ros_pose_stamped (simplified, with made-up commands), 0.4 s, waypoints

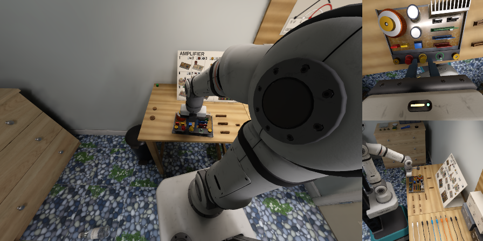R 348 -10 67, 0 0 -100, -36 -93 0, 28. Base. Head -14 50. Camera -2 132 552, 62 -15 -77, -24 -97 0
pose: {position: {x: 0.3484, y: -0.0103, z: 0.0674}, orientation: {x: -0.983, y: 0.182, z: 0.001, w: 0.001}}
gripper: {position: 0.0279}
base: {forward: 0.0000, left: 0.0000, turn_left: 0.000}
head: {pan: -0.243, tilt: 0.874}

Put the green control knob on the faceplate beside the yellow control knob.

pose: {position: {x: 0.5017, y: 0.0296, z: 0.0872}, orientation: {x: -0.983, y: 0.181, z: -0.036, w: -0.007}}
gripper: {position: 0.0309}
base: {forward: 0.0001, left: 0.0000, turn_left: 0.000}
